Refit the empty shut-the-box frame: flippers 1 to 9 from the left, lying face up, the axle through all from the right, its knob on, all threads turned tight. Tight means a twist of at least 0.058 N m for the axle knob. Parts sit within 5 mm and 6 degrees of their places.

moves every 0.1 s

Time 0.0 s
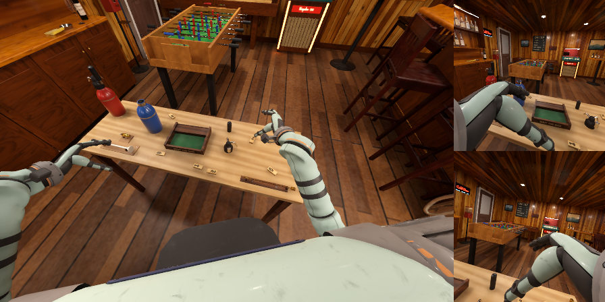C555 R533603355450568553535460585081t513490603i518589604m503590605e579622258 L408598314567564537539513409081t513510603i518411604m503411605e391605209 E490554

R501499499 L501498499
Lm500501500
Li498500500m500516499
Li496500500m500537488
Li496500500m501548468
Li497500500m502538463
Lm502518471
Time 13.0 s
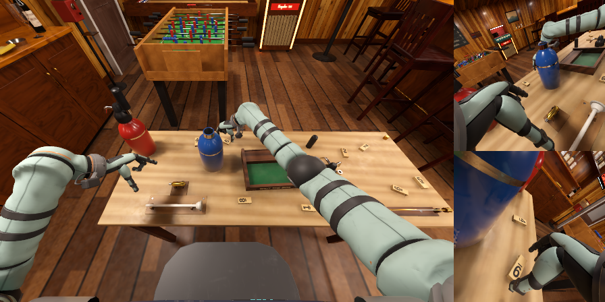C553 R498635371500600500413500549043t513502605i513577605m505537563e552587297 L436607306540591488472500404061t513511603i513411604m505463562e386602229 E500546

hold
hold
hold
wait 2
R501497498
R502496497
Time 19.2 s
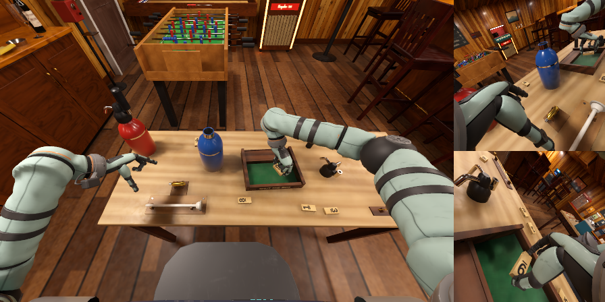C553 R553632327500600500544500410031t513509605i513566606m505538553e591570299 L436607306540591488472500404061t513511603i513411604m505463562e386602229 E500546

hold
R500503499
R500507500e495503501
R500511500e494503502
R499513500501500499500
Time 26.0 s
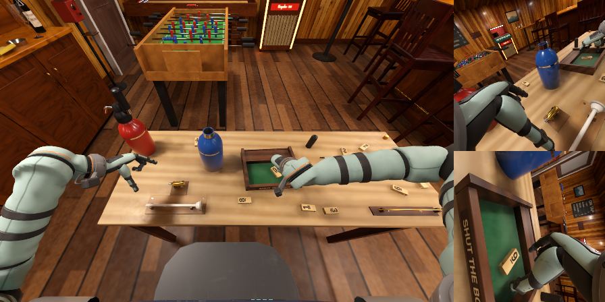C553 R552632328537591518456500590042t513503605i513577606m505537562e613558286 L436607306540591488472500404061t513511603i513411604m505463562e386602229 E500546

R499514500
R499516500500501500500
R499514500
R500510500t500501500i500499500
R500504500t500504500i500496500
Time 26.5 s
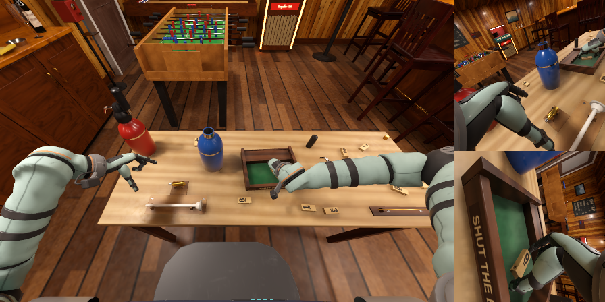C553 R552640328538591518457500590041t513503605i513576606m505537562e611564287 L436607306540591488472500404061t513511603i513411604m505463562e386602229 E500546

R500500500
R500499501i500496500
Rt500503500i500496500
R500499500
Rt500503500i500496500
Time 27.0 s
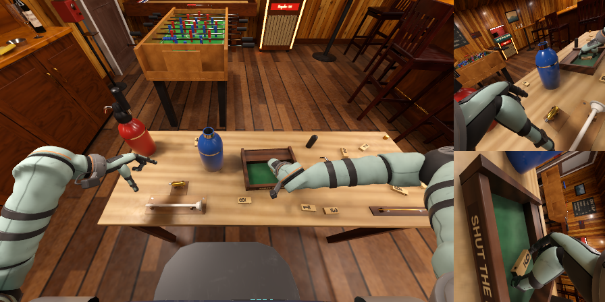C553 R552640329538591518457500590034t513507605i513570606m505537562e611564287 L436607306540591488472500404061t513511603i513411604m505463562e386602229 E500546

Rt500503500i500496500
R500498499t500503500i500496500
Rt500500499i500499500
Rt500504500i500496500m500500499
Rt501509499i501491499m500500497
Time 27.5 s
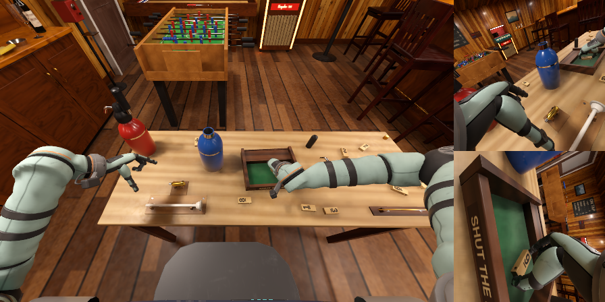C553 R552640329537591518457500590032t513508604i512568606m505537562e611564287 L436607306540591488472500404061t513511603i513411604m505463562e386602229 E500546

R500496499t501511500i501490499
R500493499t501512499i501488498m500500497
R500490499t501513499m500500497
R500487499
R500489499m500500497
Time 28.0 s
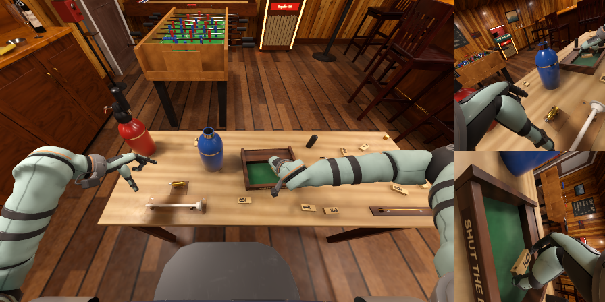C553 R552635329537591518457500590030t513509605i513567605m505537557e611562287 L436607306540591488472500404061t513511603i513411604m505463562e386602229 E500546

R501491501500501500500
R505488507500504500500e499490503
R511485514500508500500m500500498e499487504
R521488530500515499500e497490505
R529493543500521499500e494494507
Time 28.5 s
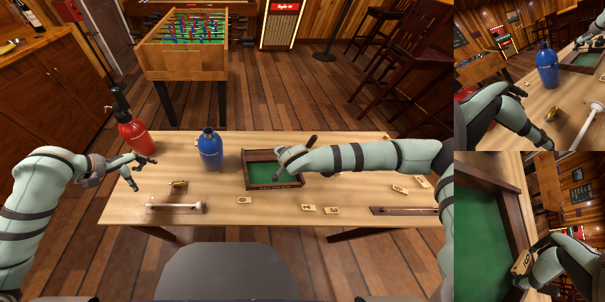C553 R559630339541591511473501596030t513509605i513567605m505537554e611557288 L436607306540591488472500404061t513511603i513411604m505463562e386602230 E500546

R528495542500520500500t500512499m500501498e491497508
R523497534501517500500e491500508
R513498519501510500500
hold
R501498500
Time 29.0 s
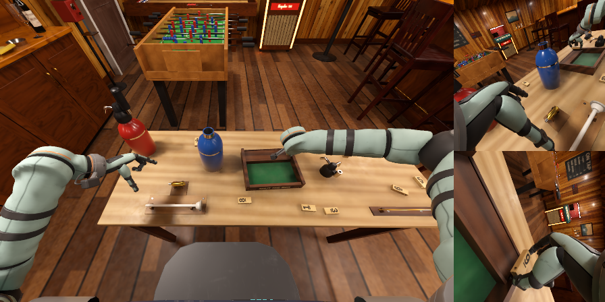C553 R566630351542591502494500600031t513509605i513567605m505538553e608557291 L436607306540591488472500404061t513511603i513411604m505463562e386602229 E500546

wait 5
R500499499
hold
hold
R500501499
R500503499
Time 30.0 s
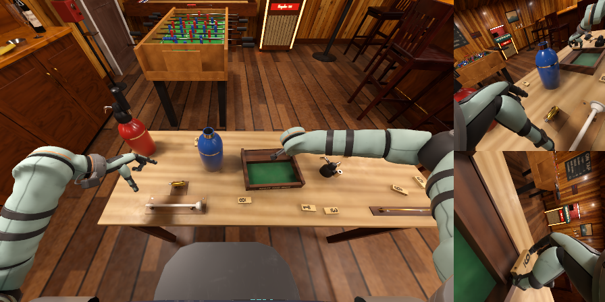C553 R566630351542591503493500600031t513509605i513567605m505538553e608557291 L436607306540591488472500404061t513511603i513411604m505463562e386602229 E500546

R500506499
R500507499500500501500
R500506499
R501504499
R502501499
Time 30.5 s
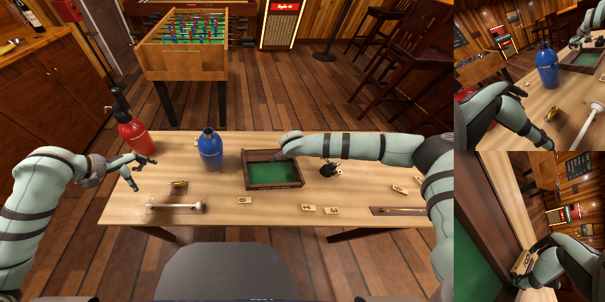C553 R566634351541591503493500600031t513509605i513567605m505538553e607560291 L436607306540591488472500404061t513511603i513411604m505463562e386602229 E500546

R503499499t501509499i501492499
R503499499t500503500i500497500
R501500499t500499500i500501500
R500500498t500499500i500501500
Rt500498500i500502500
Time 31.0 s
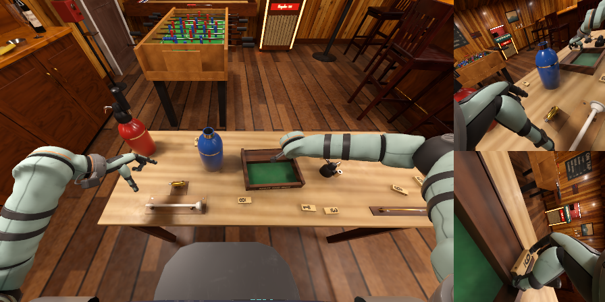C553 R567635351541591503493500600032t513508605i512568605m505538553e607560291 L436607306540591488472500404061t513511603i513411604m505463562e386602229 E500546

R501499498t500497500i500502500
R501499497t500496500i500504500
R500498496i500504500m500500501
R500498496t500499500m500499505
hold
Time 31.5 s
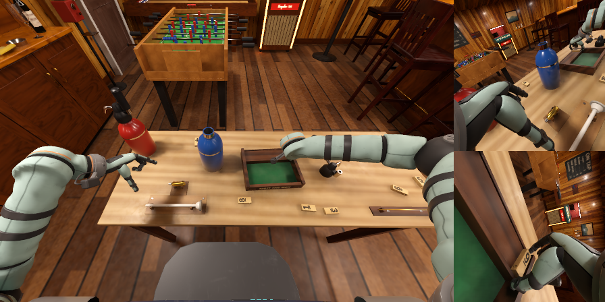C553 R567635350541591503493500600039t512504605i512573605m505537554e608560290 L436607306540591488472500404061t513511603i513411604m505463562e386602229 E500546

R500499498m500500505
Rm500500505
hold
hold
R501497500
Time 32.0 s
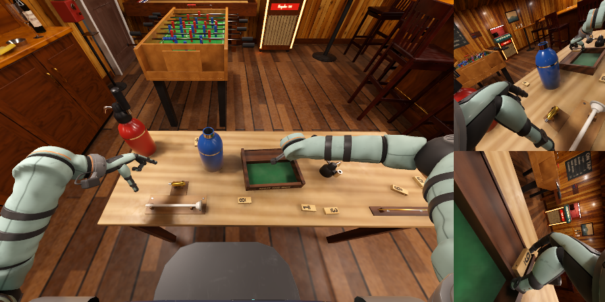C553 R567635349541591503493500600038t513505605i512574605m505537561e608560290 L436607306540591488472500404061t513511603i513411604m505463562e386602229 E500546

R501494502m500500501
R501488502499501500500
R500483500t500497500i500503500
R500485499
R501489499501499500500
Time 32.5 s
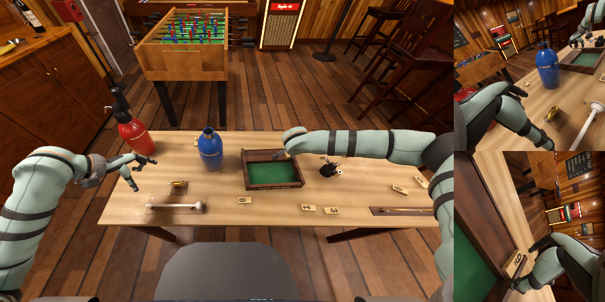C553 R567629350541591501494501600041t512503605i512576605m505537562e609557290 L436607306540591488472500404061t513511603i513411604m505463562e386602229 E500546

R501487499500498500500
R499484498500494500500
R494487492500483500500e511488491
R486493483500471500500e515489486
R473496469500463500500e516493484
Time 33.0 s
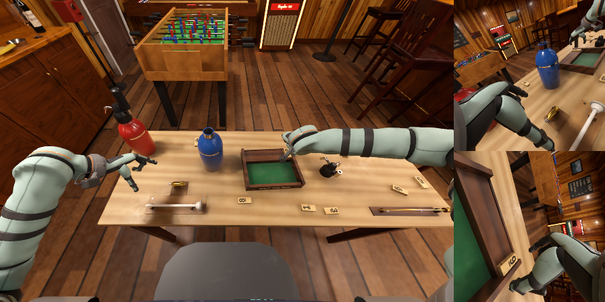C553 R565624348540591510475501597042t512502605i512576605m505537562e614552286 L436607306540591488472500404061t513511603i513411604m505463562e386602229 E500546

R462499456500459500500e513496486
R456499450500458501500e509497490
R454499449500458501500e504498495
R453500449499458500500
R453502449499458500500
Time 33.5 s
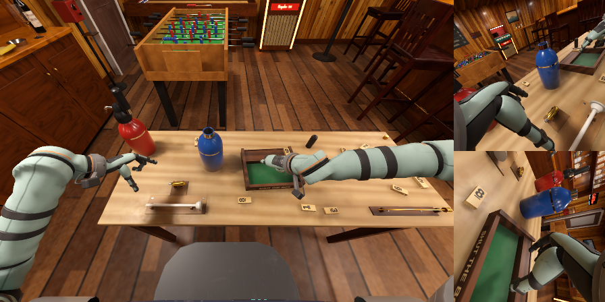C553 R540623322519591537410501544042t512502605i512576605m505537562e618550282 L436607306540591488472500404061t513511603i513411604m505463562e386602230 E500546

R454507450499461501500
R456513452499467501500
R464519461499480501500
R474521472500491501500
R486515484
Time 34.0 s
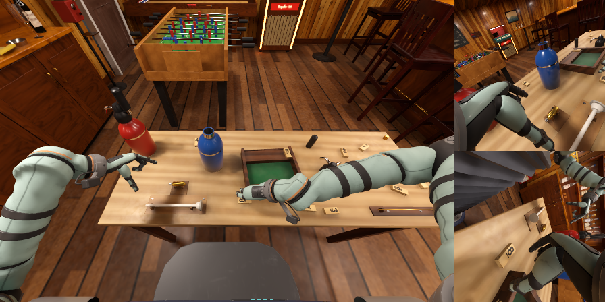C553 R520630301500591542400501498042t512502605i512576605m505537562e609561289 L436607306540591488472500404061t513511603i513411604m505463562e386602230 E500546

R496508494
Re496499503
hold
hold
hold
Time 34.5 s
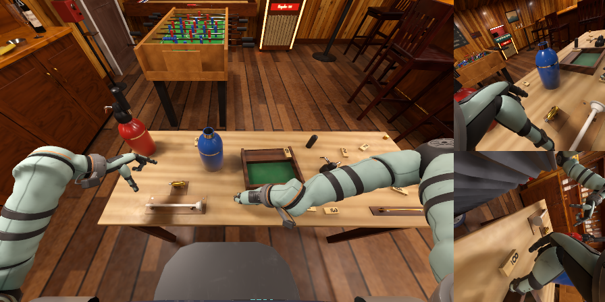C553 R518634298499591542400500497042t512502605i512576605m505537562e608563290 L436607306540591488472500404061t513511603i513411604m505463562e386602230 E500546

hold
R500503499
R500507499
R501511499
R501513500
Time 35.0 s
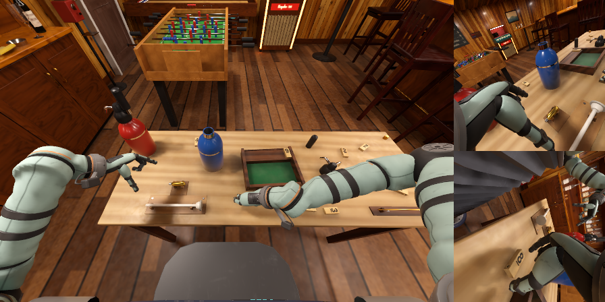C553 R518637298499591542400500497042t512502605i512576605m505537562e607565290 L436607306540591488472500404061t513511603i513411604m505463562e386602230 E500546

R500512499
R500509499t500502500i500497500
Rt500504500i500494500
R499500499t500504500
R498499499t500504500i500495500
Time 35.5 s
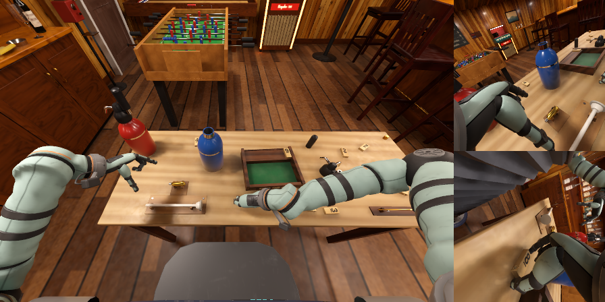C553 R517642299499591542400500496036t512505605i512571605m505537562e607569289 L436607306540591488472500404061t513511603i513411604m505463562e386602230 E500546

Rt500503500i500495500
Rt500503500i500495500
Rt500503500i500495500
Rt501500500i500499500
Rt501504500i501495500
Rt500509499i501491499m500500497
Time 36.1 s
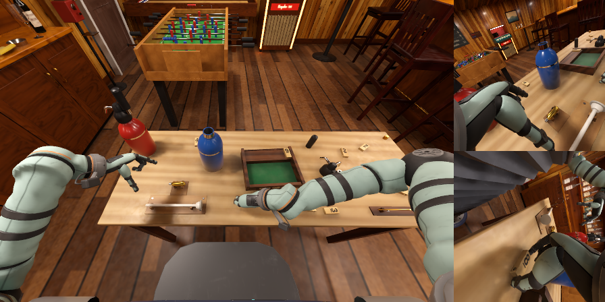C553 R517642299499591542400500497032t513507605i513567605m505537562e606569289 L436607306540591488472500404061t513511603i513411604m505463562e386602230 E500546

Rt500511499i501489499
R500498499
R500496499t500512499i501488498m500500497
R500494499
R500490499m500500497
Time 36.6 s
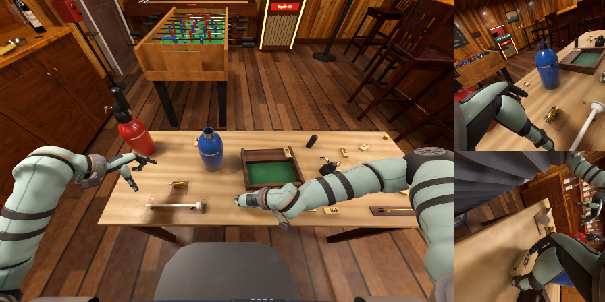C553 R517640298499591542400500497031t513508604i513566605m505537557e606568290 L436607306540591488472500404061t513511603i513411604m505463562e386602230 E500546

R500487499
R500488499m500500498
R501489500
R502482500t501512499m500500498
R504474503500503500500
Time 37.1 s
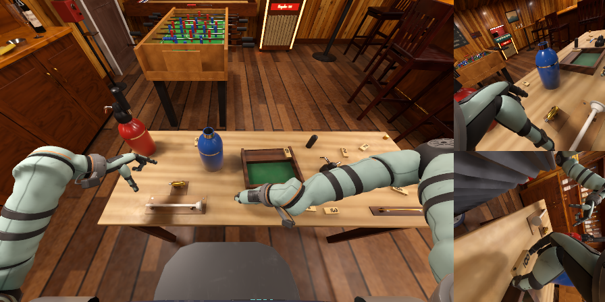C553 R517632299499591542400500497031t513508604i513566605m505537555e607563290 L436607306540591488472500404061t513511603i513411604m505463562e386602229 E500546

R512473514499513500500
R521476526500523500500m500501499
R530485536500531500500
R536493542500536500500e507495493
R538497545501539499500
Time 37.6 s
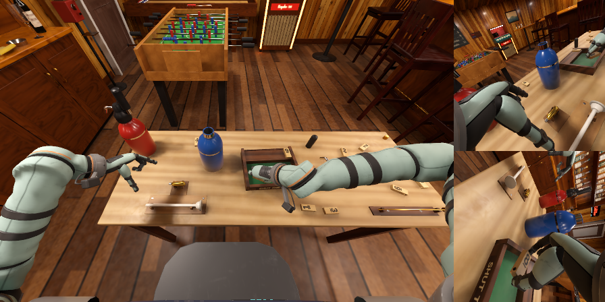C553 R530624315517591537409500541031t513508604i513566605m505538553e613556287 L436607306540591488472500404061t513511603i513411604m505463562e386602230 E500546

R538499547501540499500
R538499547501540500500
R538499546501539500500
R538502546501539499500e488503511
R537506544501537499500
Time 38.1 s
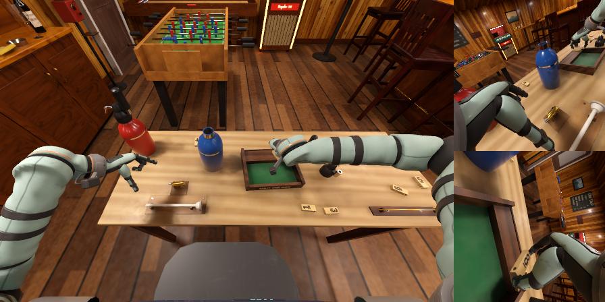C553 R554625343539591513469500595031t513508604i513566605m505538553e610557289 L436607306540591488472500404061t513511603i513411604m505463562e386602230 E500546

R529510533500528499500
R519513521500519499500
R509510510501510499500
R503505502
R501501499501500500500
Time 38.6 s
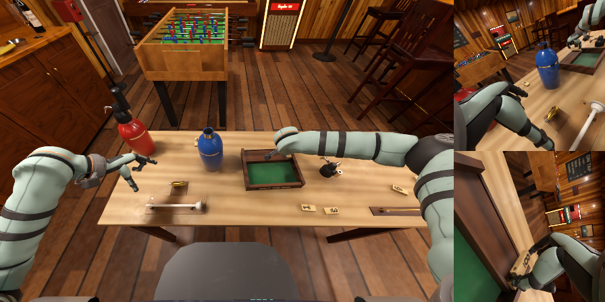C553 R561630350542591502493501600031t513508604i513566605m505538553e605561292 L436607306540591488472500404061t513511603i513411604m505463562e386602229 E500546

R500500499
hold
hold
hold
R500500499
R500503499
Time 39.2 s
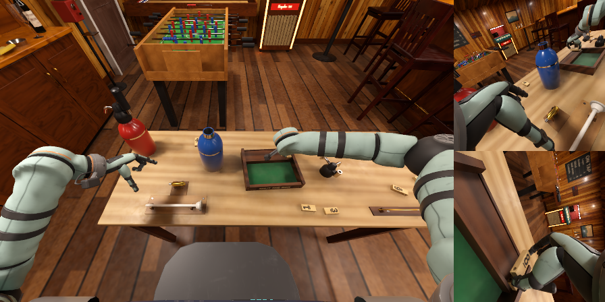C553 R561630351542591503492500600031t513508604i513566605m505538553e605562292 L436607306540591488472500404061t513511603i513411604m505463562e386602229 E500546

R501505499
R501506499500501500500
R500506499
R501504499
R502502499
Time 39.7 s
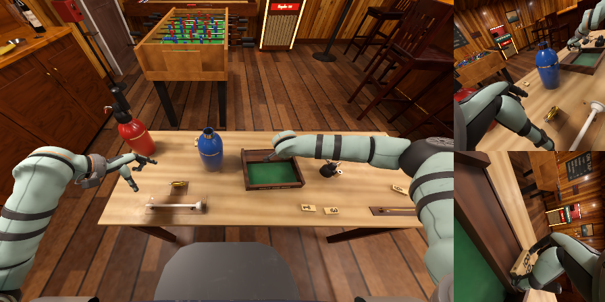C553 R561634351542591502493500600031t513508604i513566605m505538553e605564292 L436607306540591488472500404061t513511603i513411604m505463562e386602229 E500546

R503500499t500509499i501491499
R503499499t500503500i500497500
Rt500499500i500501500
Rt500499500i500501500
R500499498t500498500i500502500
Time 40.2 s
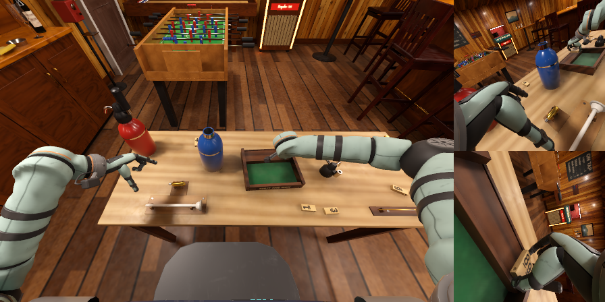C553 R562634351542591502493500600033t513507604i513567605m505538553e605564292 L436607306540591488472500404061t513511603i513411604m505463562e386602229 E500546

Rt500498500i500502500
R501499497t500496500i500504500
R501499496t500497500i500505500m500500501
R500499496t500499500m500499503
R500498497t500501500m500499505
